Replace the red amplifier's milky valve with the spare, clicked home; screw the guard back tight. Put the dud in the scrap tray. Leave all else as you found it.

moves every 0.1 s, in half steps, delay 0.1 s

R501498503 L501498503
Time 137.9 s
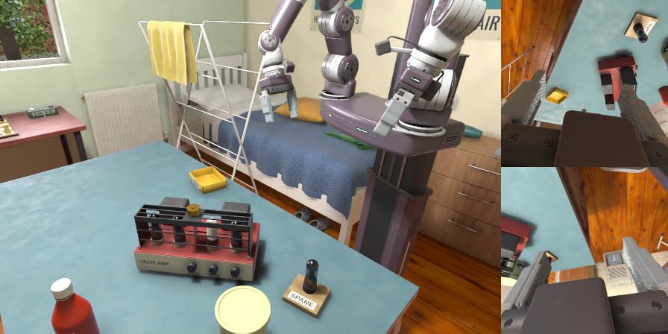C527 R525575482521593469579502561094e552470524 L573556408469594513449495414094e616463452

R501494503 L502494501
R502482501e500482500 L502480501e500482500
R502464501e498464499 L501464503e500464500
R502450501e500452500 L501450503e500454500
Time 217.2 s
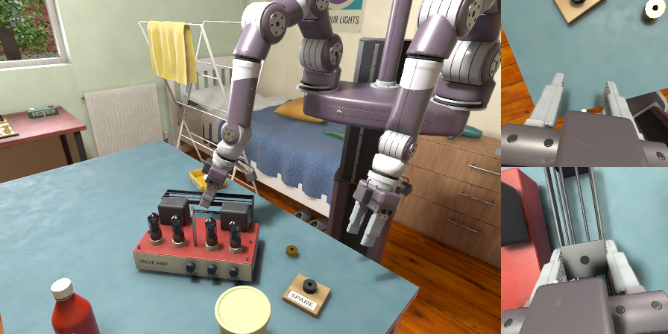C527 R468624441461592504511500599051e507505453 L565619393472593477477517596051e597499419

hold
Re470490470
R504498502502500501500
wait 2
R504470502500500500500
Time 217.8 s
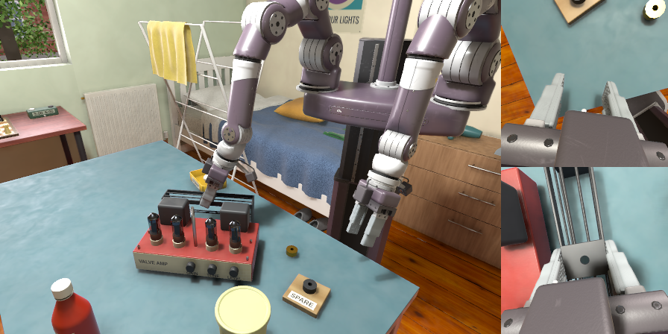C527 R468624441461592505511500599051e507505452 L565619393472593477477517596051e597499419

R506440502498500504500
R507416503489498521500
R513406506475496539500
R518398503460492544500
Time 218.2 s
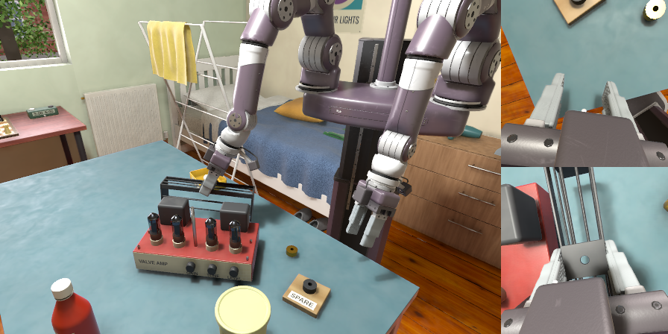C527 R468612441452588499510506599051e513497456 L565620393473593477477517596051e597499419

R520396498450488535500
R523396486451490507500
R521400472459494478500
R508422456488500456500
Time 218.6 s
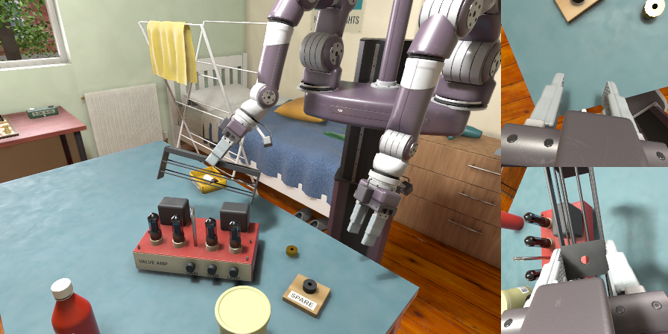C527 R473591439441574468501540592051e529487473 L566619394472593477477517596051e597499419

R499448441515504444500
R497464442522502453500
R500478454516500472500
R502488464509498484500
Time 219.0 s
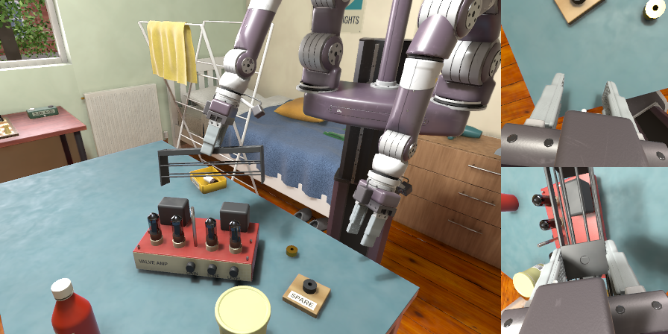C527 R473581428469592475515531594051e525473470 L565619393472593477477517596051e597499419

R500488474509498489500
R499486478508498491500
R499490476508498491500
R501494472507498488500
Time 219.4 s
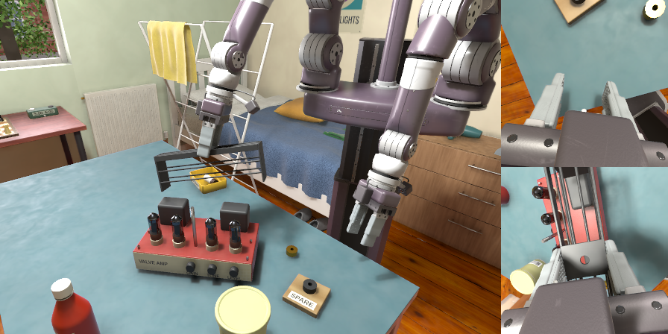C527 R472579422477595481516523596051e522472465 L565619393472593477477517596051e597499419

R493488449509496495500
R485480422513494506500
R482476410523496518500
R480476413530498532500
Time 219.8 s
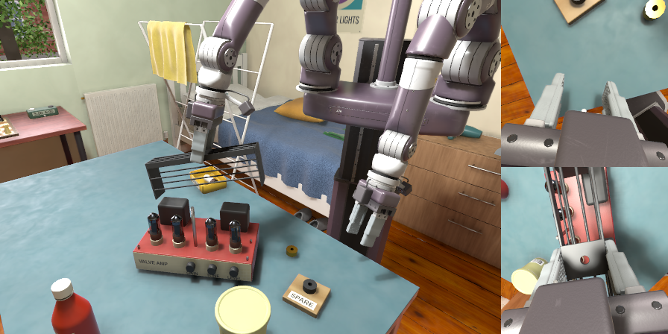C527 R470577410479597490514513598051e519475457 L565619393472593477477517596051e597499419

R480478429525500533500
R487484449515500522500
R494490473
R499494491500498504500
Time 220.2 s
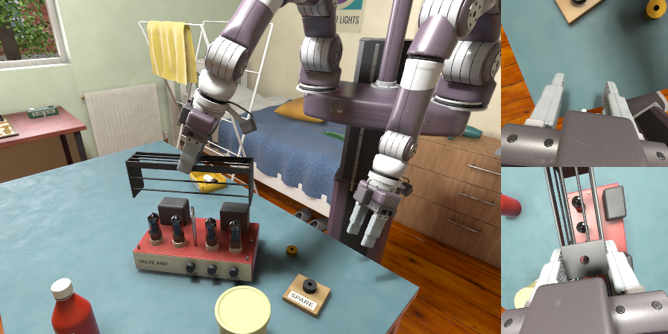C527 R466574396462592505512500599051e520483444 L565619393472593477477517596051e597499419

hold
hold
hold
hold
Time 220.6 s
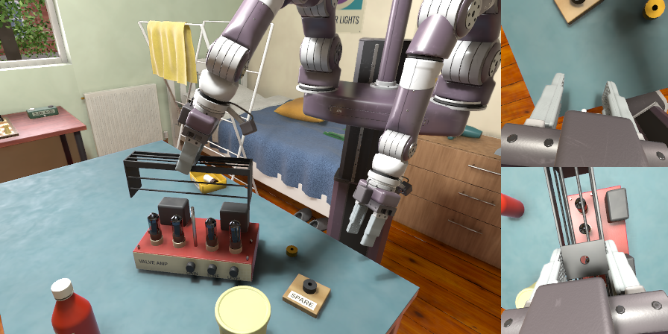C527 R466574396461592504511500599051e521483443 L565619393472593477477517596051e597499419

hold
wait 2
R503496503
R503496503
R503496503
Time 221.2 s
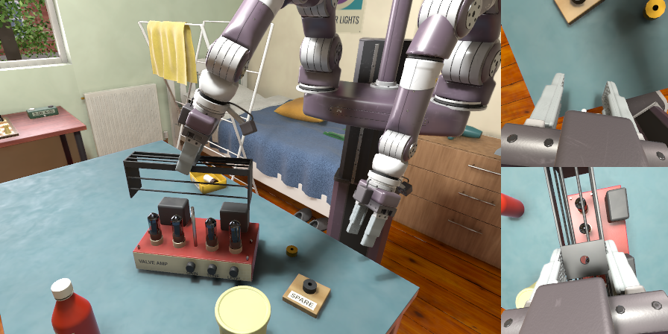C527 R466574396461592504511500599051e521483443 L565619393472593477477517596051e597499419

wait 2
R503524497501502498500
R505552493
R505572493
R502578496498500499500
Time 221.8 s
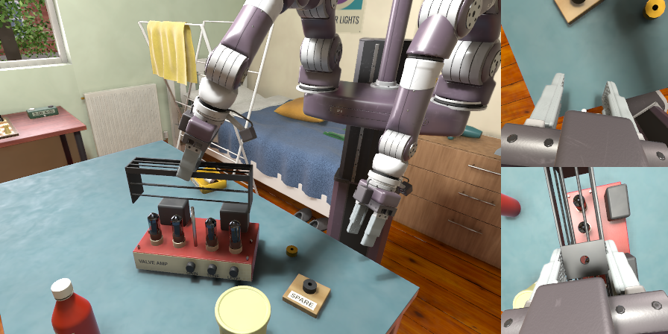C527 R466579395462592506513499599051e519487441 L565619393472593477477517596051e597499419

R502578501
R502572501
R504558502
R504540502
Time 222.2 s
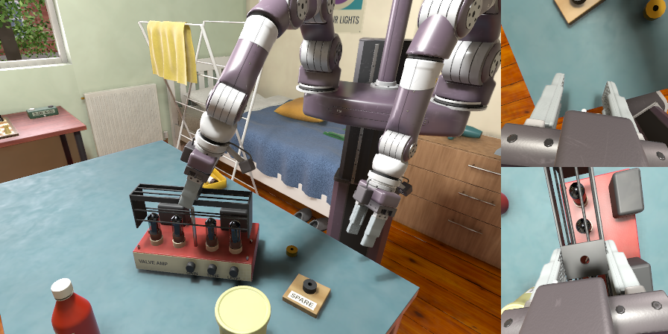C527 R466596395462593505513499599051e517497437 L565619393472593477477517596051e597499419

R504518502
hold
hold
R504498502
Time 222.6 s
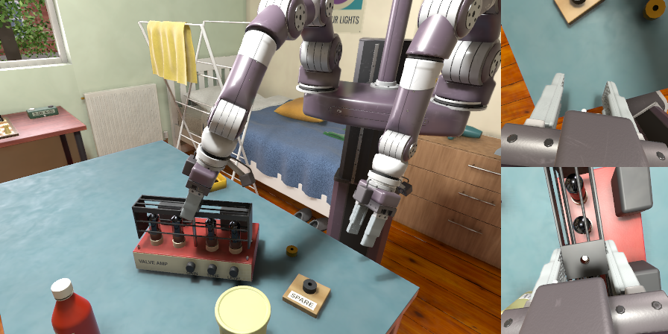C527 R466601395462592505513500599051e516501436 L565619393472593477477517596051e597499419

R502502501
R502506501
R501508503
R504508502
